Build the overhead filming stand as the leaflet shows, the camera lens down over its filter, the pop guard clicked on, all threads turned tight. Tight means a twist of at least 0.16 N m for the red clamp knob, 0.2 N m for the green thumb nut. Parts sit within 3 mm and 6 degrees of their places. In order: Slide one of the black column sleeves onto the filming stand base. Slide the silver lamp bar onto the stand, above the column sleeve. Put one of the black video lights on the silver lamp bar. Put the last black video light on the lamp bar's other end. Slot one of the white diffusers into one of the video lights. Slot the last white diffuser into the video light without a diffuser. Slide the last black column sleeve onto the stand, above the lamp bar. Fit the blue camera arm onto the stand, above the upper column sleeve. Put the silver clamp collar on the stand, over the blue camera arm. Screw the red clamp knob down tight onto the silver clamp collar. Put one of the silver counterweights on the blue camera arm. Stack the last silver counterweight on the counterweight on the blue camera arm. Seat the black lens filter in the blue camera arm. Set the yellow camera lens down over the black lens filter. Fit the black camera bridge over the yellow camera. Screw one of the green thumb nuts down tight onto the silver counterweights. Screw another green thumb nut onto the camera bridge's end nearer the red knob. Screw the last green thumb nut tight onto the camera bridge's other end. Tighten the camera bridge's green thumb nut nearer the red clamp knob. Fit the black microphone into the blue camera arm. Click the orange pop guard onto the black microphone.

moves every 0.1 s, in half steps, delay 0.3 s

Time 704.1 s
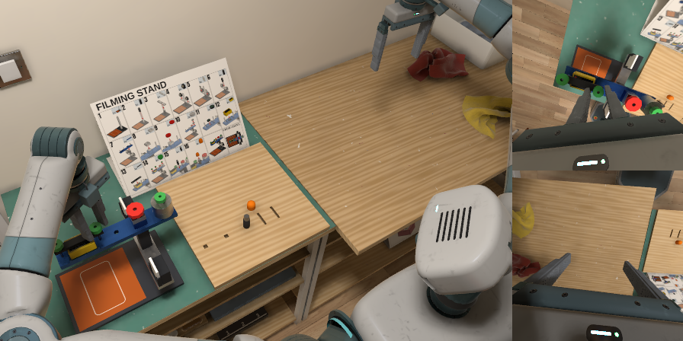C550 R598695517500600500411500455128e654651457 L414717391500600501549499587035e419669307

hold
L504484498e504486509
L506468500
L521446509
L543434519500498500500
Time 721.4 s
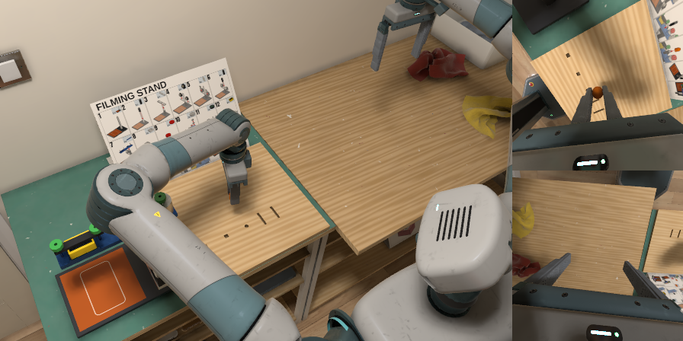C550 R598696517500600500411500455128e654651457 L485749439500600501476499597024e439661366

L428402447498496501500e478468427
L428402447e482472430
L428400447498496501500e483474433
L427404448e484480435
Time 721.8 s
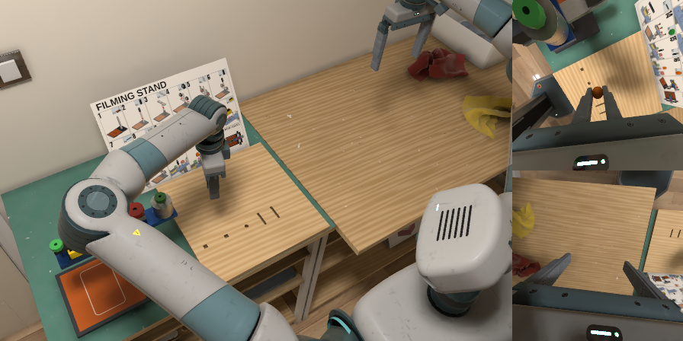C550 R598696517500600500410500455128e654651457 L472732430500600501474499597024e434654352

L422414443500496500500e484486435
L415428440500496500500e483494433
L407454432500496500500e478506427
L399478427498496501500
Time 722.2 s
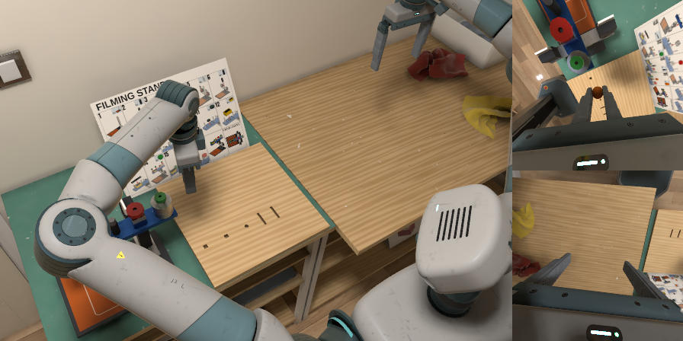C550 R598696517500600500411500455128e654651457 L460715422500600501472499596024e431650339

L395500424498494501500
L395510424
L402516430501494502500e477536434
L413518436e483530442
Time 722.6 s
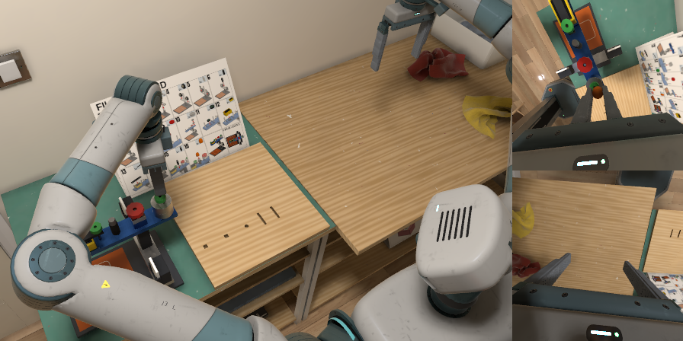C550 R598696517500600500411500455128e654651457 L443707410500600501470500595024e426653325

L434516451
L458514467498498501500
L480508482
hold
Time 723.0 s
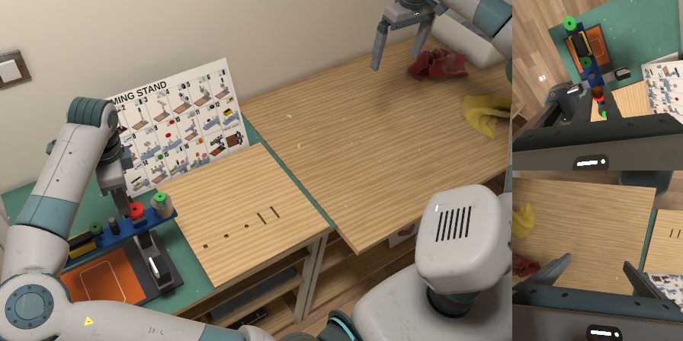C550 R598695517500600500411500455128e654651457 L426710399500600501467499594024e422659313

hold
L502498499501500502500
hold
hold
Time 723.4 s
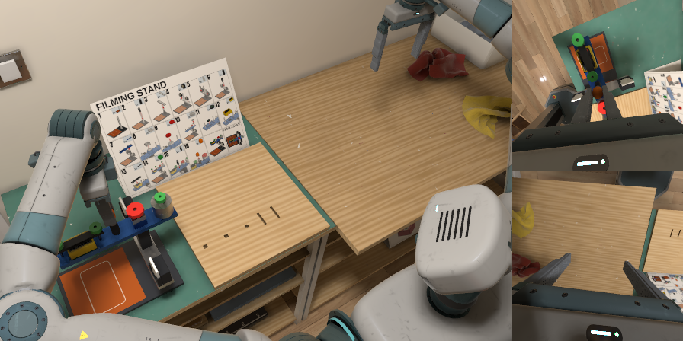C550 R598696517500600500410500455128e654651457 L422712396500600500466500594024e422660312

L502504499
L502510499
L501516497
L501516497
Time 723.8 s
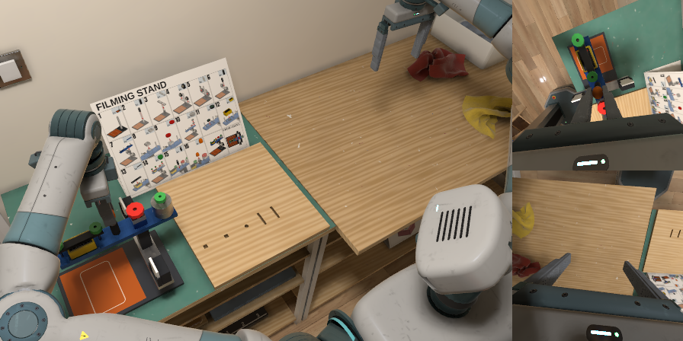C550 R598696517500600500411500455128e654651457 L422712396500600500466499594024e422660312

L501518497
L502522499
hold
hold
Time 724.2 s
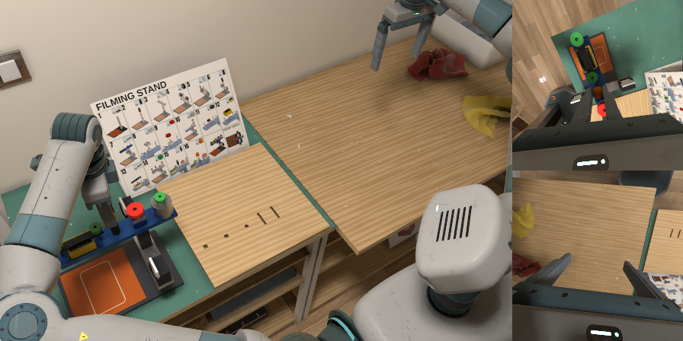C550 R598696517500600500411500455128e654651457 L422714396500600501466499594024e421661311

hold
hold
L499514498500500500500
L499512498
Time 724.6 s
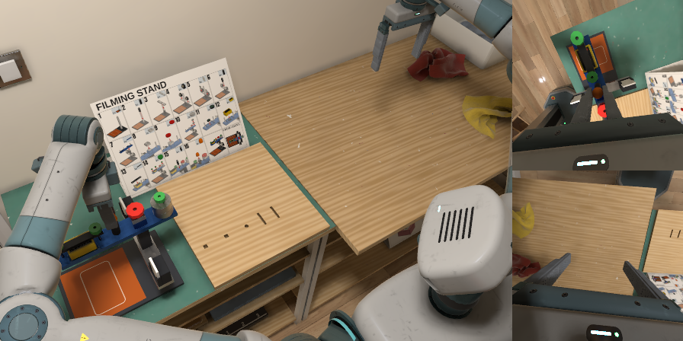C550 R598696517500600500411500455128e654651457 L422715396500600501466499594024e421662312

L499506498
L499496498
L502484499
L502474499
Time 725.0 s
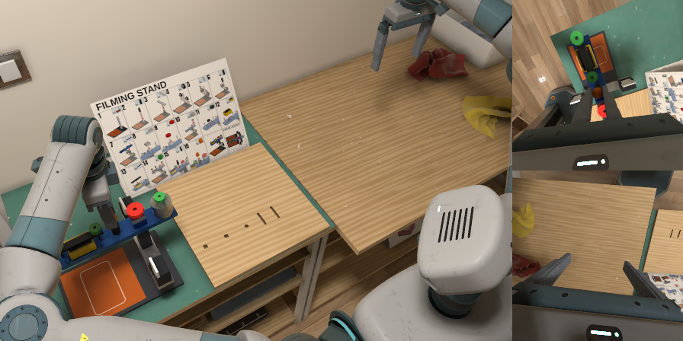C550 R598696517500600500410500455128e654651457 L422715396500600501466499594024e421662311

L504474498
hold
hold
hold
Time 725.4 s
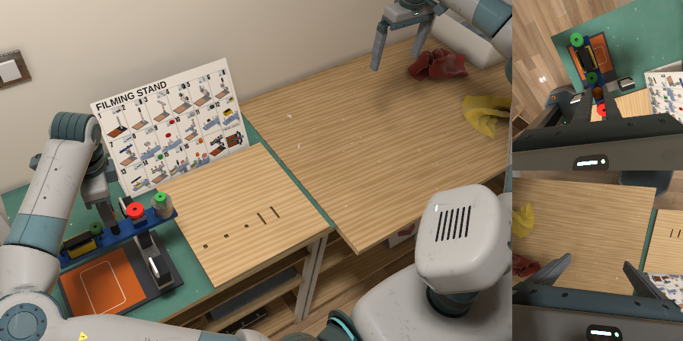C550 R598696517500600500411500455128e654651457 L422713396500600500466499594024e422661312

hold
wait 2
L506498498
hold
hold
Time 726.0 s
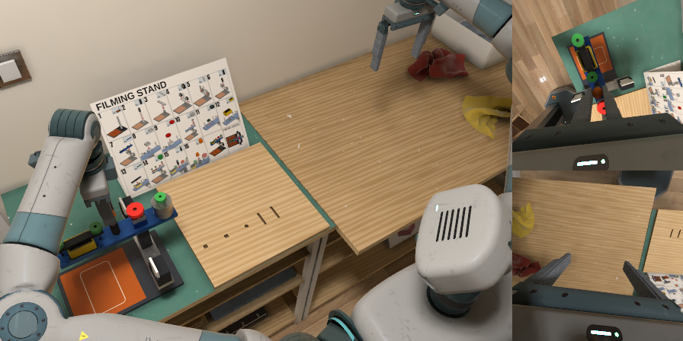C550 R598696517500600500411500455128e654651457 L422712396500600500466500594024e422661312

hold
L502504499
L502512499
L502516499500502500500
L503518497e500502504
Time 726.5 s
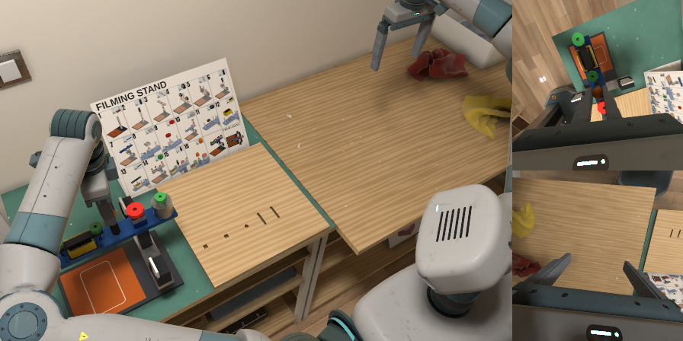C550 R598696517500600500411500455128e654651457 L422712396500600501466499594024e422661312

L503518497
L503520497
L504520498
hold
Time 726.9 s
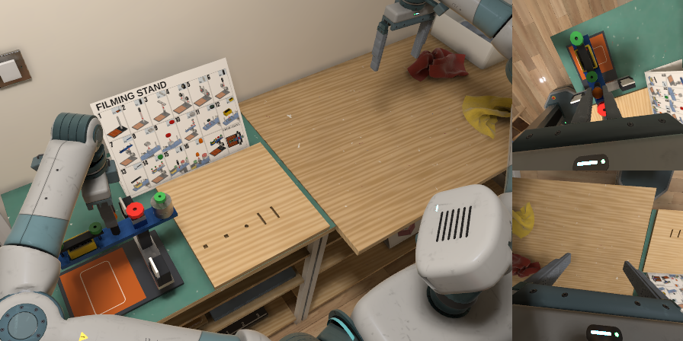C550 R598696517500600500411500455128e654651457 L422715396499600501467499594024e422661311

hold
hold
hold
L501506497
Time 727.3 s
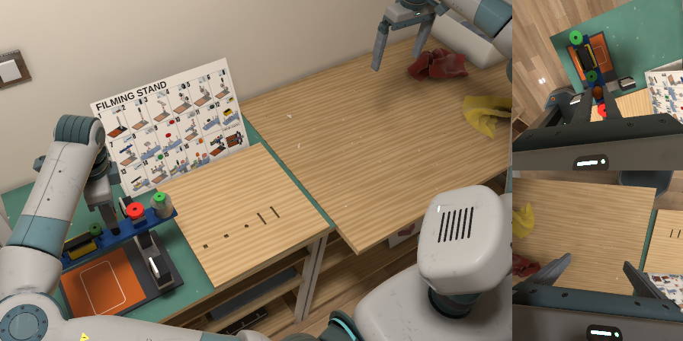C550 R598696517500600500410500455128e654651457 L423715397499600501467499594024e421662311

L501496497
L501484497
L501474497
L501474497
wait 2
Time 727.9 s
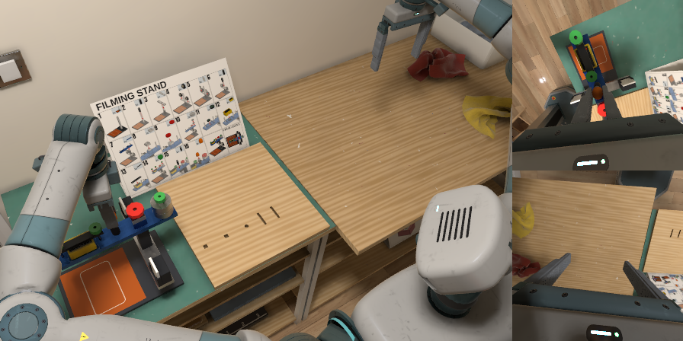C550 R598696517500600500410500455128e654651457 L422714397500600500467500594023e422661312

hold
hold
L504506498
L504514498500498500500
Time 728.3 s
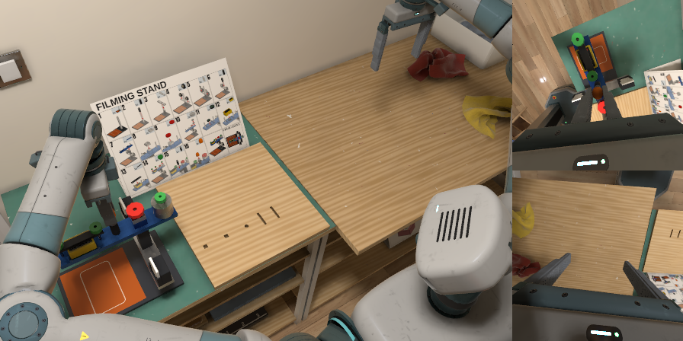C550 R598695517500600500411500455128e654651457 L422712396500600500467500594023e422660312

L503518497
L501516497
L501514497
L502512499
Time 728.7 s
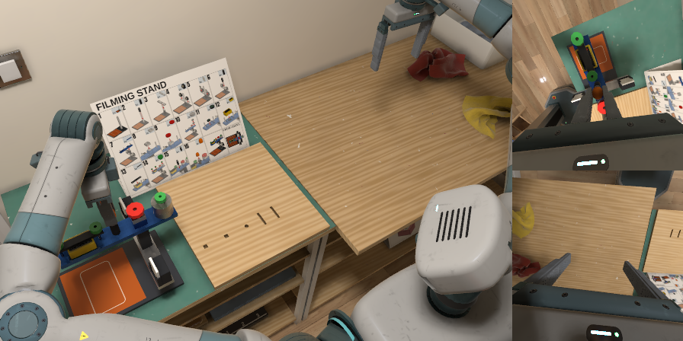C550 R598696517500600500411500455128e654651457 L423713396500600500466500594023e422661312

hold
hold
hold
hold
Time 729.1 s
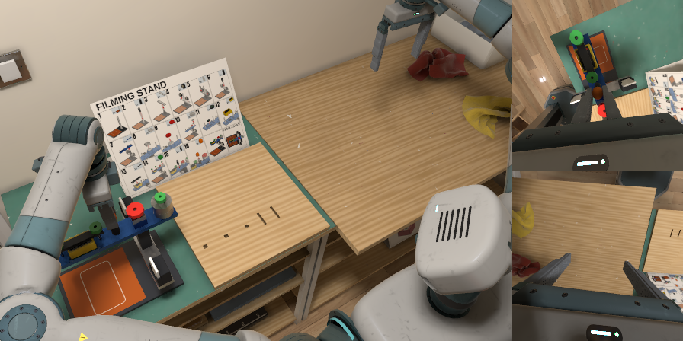C550 R598696517500600500411500455128e654651457 L422716396500600500466500594023e421663312

L503502497
L503506497
L501508497
L502506499
L502504499
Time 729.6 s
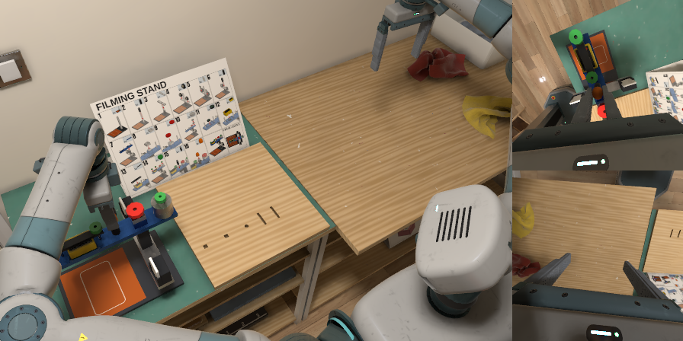C550 R598696517500600500411500455128e654651457 L423717396500600500466500594023e421663311

hold
hold
hold
L502506499e502496504
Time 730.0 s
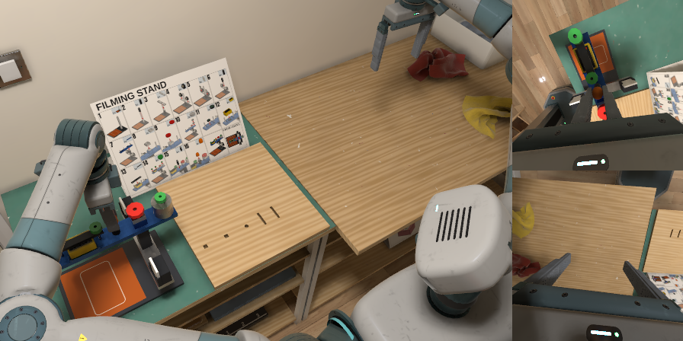C550 R598696517500600500411500455128e654651457 L422718396500600500466500594023e421663311

L502512499
L502518499
L503522497
L501522497499500498500
hold
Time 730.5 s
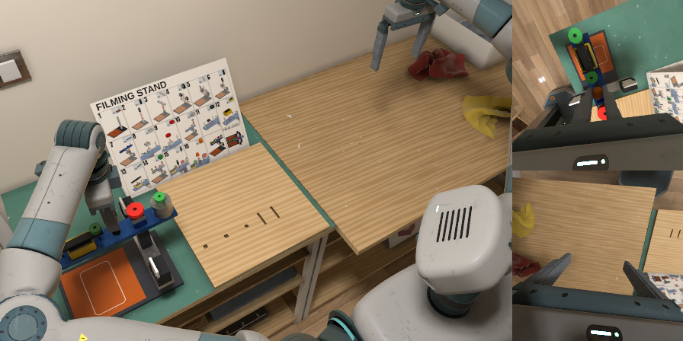C550 R598695517500600500411500455128e654651457 L422719396499600501466499594023e421663311

hold
L504512498
L504504498
L504496498
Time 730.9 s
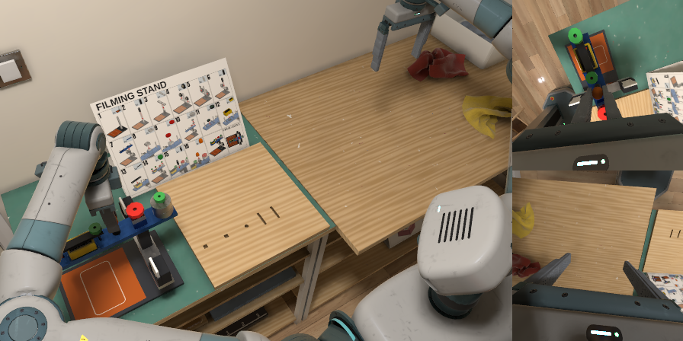C550 R598696517500600500411500455128e654651457 L422719396499600501466499594023e421663311

L504488498
L504486498
hold
hold
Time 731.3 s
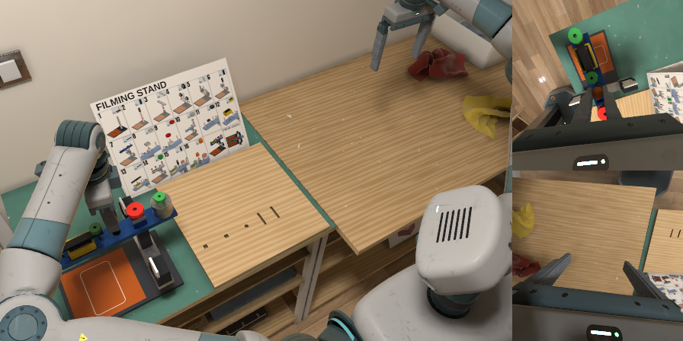C550 R598696517500600500411500455128e654651457 L422718396500600500466500594023e421663311

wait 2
L504500498
L504504498
L504506498
L502508499
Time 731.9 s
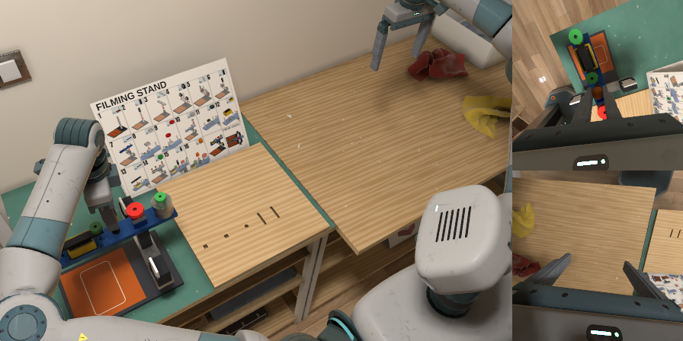C550 R598695517500600500411500455128e654651457 L422717396500600500466500594023e421663311

hold
hold
hold
L504500498500500500513
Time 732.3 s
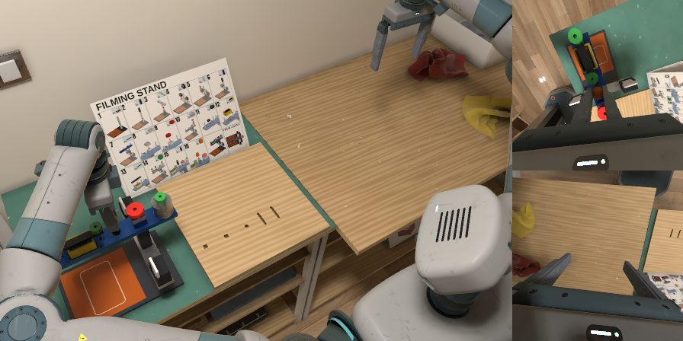C550 R598695517500600500411500455128e654651457 L422719396500600500466500594023e421663311

hold
hold
L501498497
L501498497
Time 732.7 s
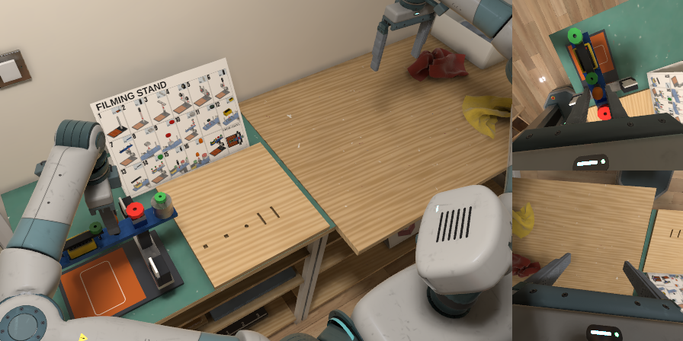C550 R598696517500600500410500455128e654651457 L423719396500600500466500594036e421663311

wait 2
L502486499
L504472498
L510446504e510472513
L522430511e514462523
L551428529e519454540
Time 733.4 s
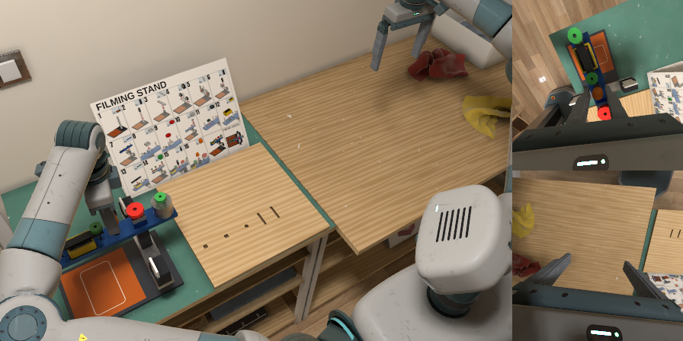C550 R598696517500600500411500455128e654651457 L422718396500600500466500594036e421663312

L579440545e522454558
L598456559e526454574
L607466564e529454577
L609472565e532456578
